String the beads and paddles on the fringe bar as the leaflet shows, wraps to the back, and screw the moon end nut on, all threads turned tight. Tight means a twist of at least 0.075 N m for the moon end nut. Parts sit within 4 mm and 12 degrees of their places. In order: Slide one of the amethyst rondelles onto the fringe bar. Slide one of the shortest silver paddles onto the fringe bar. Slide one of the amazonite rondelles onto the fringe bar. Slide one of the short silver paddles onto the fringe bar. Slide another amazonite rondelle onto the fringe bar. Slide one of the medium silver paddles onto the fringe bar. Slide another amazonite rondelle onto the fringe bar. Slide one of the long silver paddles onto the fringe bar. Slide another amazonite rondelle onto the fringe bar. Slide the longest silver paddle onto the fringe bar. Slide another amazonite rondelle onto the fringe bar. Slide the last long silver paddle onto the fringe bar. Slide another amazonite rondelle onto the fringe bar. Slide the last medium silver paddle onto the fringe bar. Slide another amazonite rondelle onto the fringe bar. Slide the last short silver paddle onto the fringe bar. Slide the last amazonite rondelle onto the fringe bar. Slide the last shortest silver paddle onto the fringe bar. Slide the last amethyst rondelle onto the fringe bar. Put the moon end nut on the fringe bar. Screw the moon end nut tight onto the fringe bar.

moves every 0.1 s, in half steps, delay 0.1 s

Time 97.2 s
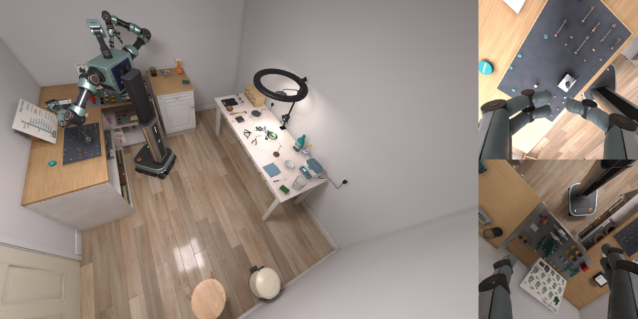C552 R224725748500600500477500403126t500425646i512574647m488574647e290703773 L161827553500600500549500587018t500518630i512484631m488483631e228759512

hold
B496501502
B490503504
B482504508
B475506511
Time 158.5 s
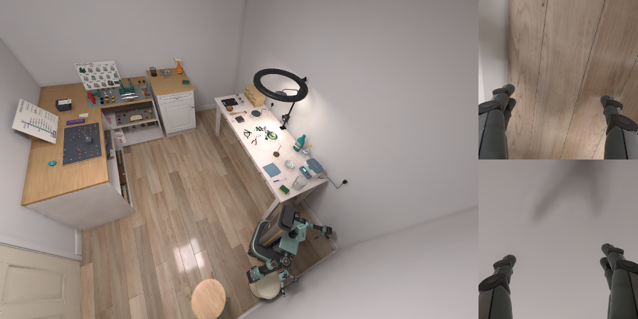C552 R660907255555539426582495558126t500425646i512574647m488574647e595953276 L840999392500600501414500450126t500575646i512426647m488426646e766999415

L521510471498578499500
L518510472500576500500
L521510471501578498500
L519510470500576500500
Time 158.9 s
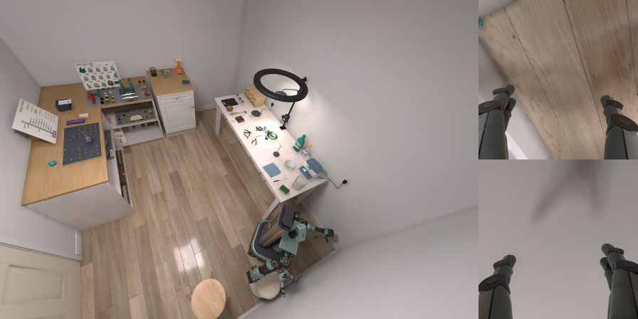C552 R660907255555539426582495558126t500425646i512574647m488574647e595953276 L843999386499600500400499496126t500575646i512426647m488426646e769999409

L518510472500576500500
L519510470498576499500
L518510472498576499500
L520508473500576500500
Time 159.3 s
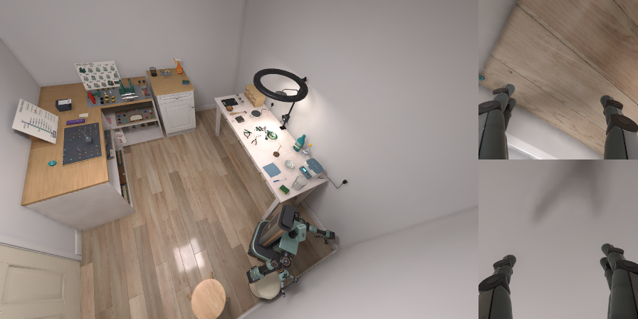C552 R660907255555539426582495558126t500425646i512574647m488574647e595953276 L847999380500600501413499549126t500575646i512426647m488426646e772999403

L517508474500568500500
L513506481500552500500
L508502490499530497500
L501500496
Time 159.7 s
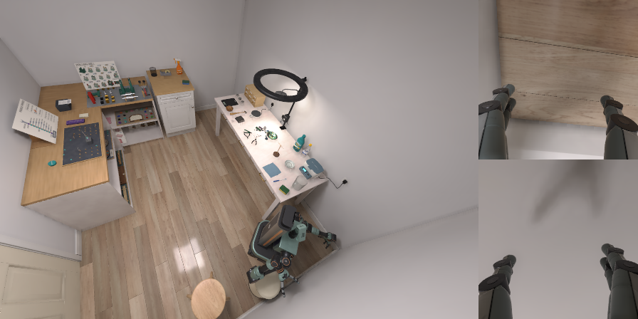C552 R660907255555539426582495558126t500425646i512574647m488574647e595953276 L851999374499600501451499587126t500575646i512426647m488426646e776999398

hold
L500498500500500500500
L500498500
hold
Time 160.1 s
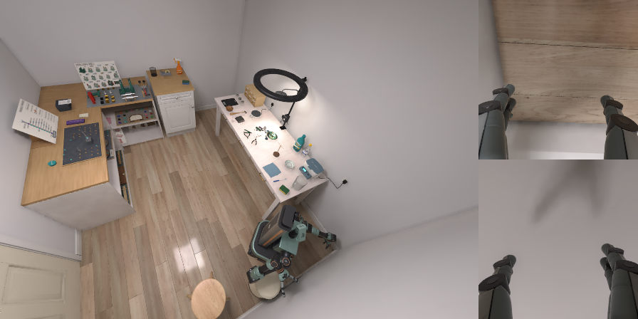C552 R660907255555539426582495558126t500425646i512574647m488574647e595953276 L852999374500600500455500590126t500575646i512426647m488426646e776999398

hold
L499498504500498500500 B501500499
L496498511 B502500497
L494498519500498500500 B503500494
L490498524500496500500 B504500492
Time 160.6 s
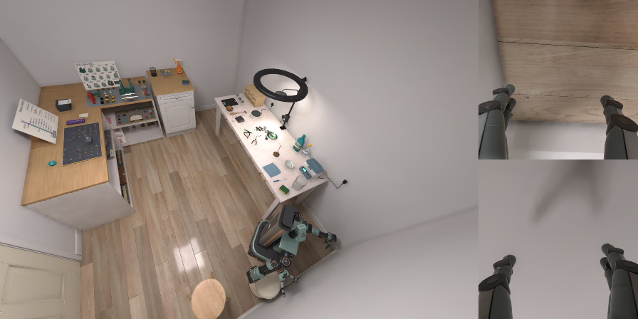C552 R660907254555539426582495557126t500425646i512574647m488574647e595953277 L852999374500600500455500589126t500575646i512426647m488426646e776999398

L488498528 B505500490
L486500535500496500500 B506499488
L484498541500494500500 B507499485
L481498549500492500500 B508499483
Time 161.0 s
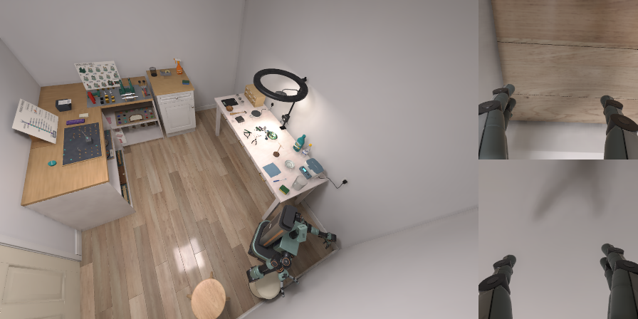C552 R659907254553539425583495555126t500425646i512574647m488574647e595953278 L852999374500600501455500590126t500575646i512426647m488426646e776999399

L481498550500492500500 B509500482
L478500558499492502500 B510499481
L477500560499492502500 B511499479
L474498563500492500500 B511499478
